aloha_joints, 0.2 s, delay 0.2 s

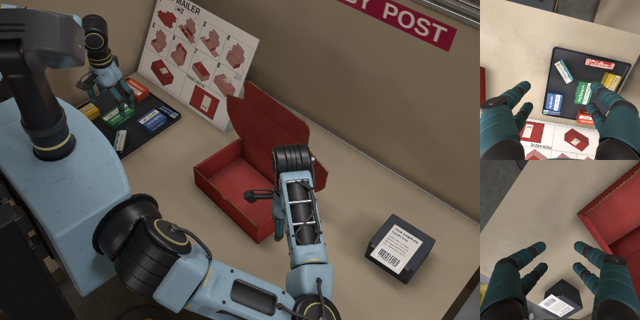R joints 42 51 -47 121 66 -105 5, 403 -208 965, 1 0 -100, 63 77 0, 40, tips 18 -28 131, 19 28 131, -19 28 131, -19 -28 131. L joints 35 105 -48 130 92 -72 -43, 323 384 982, 0 -1 -100, -29 96 -1, 87, tips 18 52 131, 19 -51 131, -19 -51 131, -19 51 132. Torso joints 753. Base. Camera -88 -618 1919, 43 49 -76, 75 -66 0
[0.602, 1.834, -0.842, 2.274, 1.602, -1.258, -0.758, 0.78, 0.018, 0.052, 0.131, 0.019, -0.051, 0.131, -0.019, -0.051, 0.131, -0.019, 0.051, 0.132, 0.741, 0.891, -0.827, 2.108, 1.153, -1.838, 0.084, 0.36, 0.018, -0.028, 0.131, 0.019, 0.028, 0.131, -0.019, 0.028, 0.131, -0.019, -0.028, 0.131, 0.753, 0.000, 0.000, 0.000]

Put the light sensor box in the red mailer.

[0.689, 2.092, -1.052, 2.169, 1.759, -1.117, -1.337, 1.00, 0.018, 0.066, 0.131, 0.019, -0.066, 0.131, -0.019, -0.066, 0.131, -0.019, 0.066, 0.131, 0.749, 0.896, -0.831, 2.103, 1.167, -1.841, 0.099, 0.36, 0.018, -0.029, 0.131, 0.019, 0.028, 0.131, -0.019, 0.029, 0.131, -0.019, -0.028, 0.131, 0.753, 0.000, 0.000, 0.000]
